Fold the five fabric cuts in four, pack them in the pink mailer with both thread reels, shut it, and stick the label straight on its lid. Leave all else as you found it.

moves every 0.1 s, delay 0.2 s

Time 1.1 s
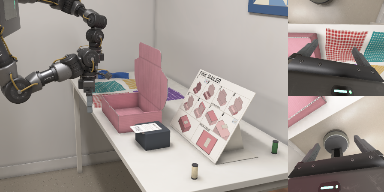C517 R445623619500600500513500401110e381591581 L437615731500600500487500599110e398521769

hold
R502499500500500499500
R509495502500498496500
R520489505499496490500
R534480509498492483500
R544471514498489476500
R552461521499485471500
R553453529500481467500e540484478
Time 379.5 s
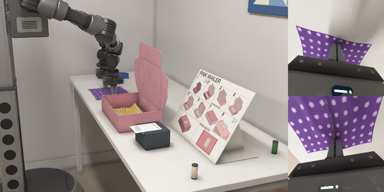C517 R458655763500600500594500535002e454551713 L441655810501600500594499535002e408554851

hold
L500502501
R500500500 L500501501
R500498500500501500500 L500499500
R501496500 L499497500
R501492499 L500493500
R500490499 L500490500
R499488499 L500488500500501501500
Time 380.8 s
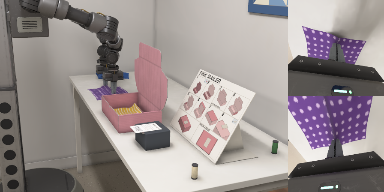C517 R458647763500600500594500534002e457546711 L441647810500600500594500534002e409550853

R500478498500502500500 L503478499500502500500
R500477497500503500500 L504477499500503500500
R500475496500505500500 L508475499500505500500e510477500
R500474495499506501500 L511474498500506500500e514471497
R500475493499508501500 L514474497500508501500e514471495
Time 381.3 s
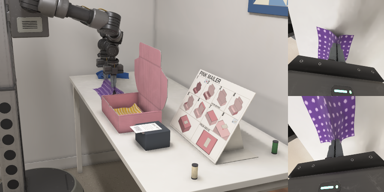C517 R458635762500600501596499529002e461539707 L443636809500600500596500530002e412542855

R500476492500509500500e507484491 L515476497500509501500e514473493
R500480493500510500500e507482493 L517479497500510500500e513474491
R500483494500510500500e506481495 L516484497500510500500e512479490
R499490493500510501500e504489496 L516490496500510500500
R499495493500509501500e503495495 L515495496500509500500
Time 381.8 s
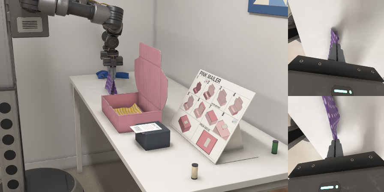C517 R458625759500600500599500516002e465531704 L450625808500600500599500516002e418529851

R499499494500509500500e502497496 L515498495500509500500
R499500494500509500500e502496497 L515500495501509499500
R499500495500509500500e501497498 L515500495501509499500
R499500495500509500500e501497498 L514500495500509500500
R499500495500510500500e501499498 L515500494500510500500
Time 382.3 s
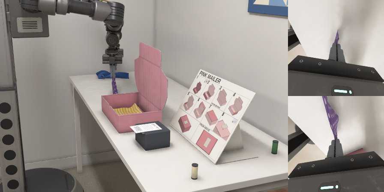C517 R458623756500600500600500500002e466529701 L458623806500600500600500500002e422527845

R499500494500510500500e501501497 L515500494500510500500
R499500495500510500500 L516500493500510500500
R498501495500510500500 L516500493500510500500
R498501495500510500500 L515501492500510499500
R498501495500510501500 L515501492500510499500
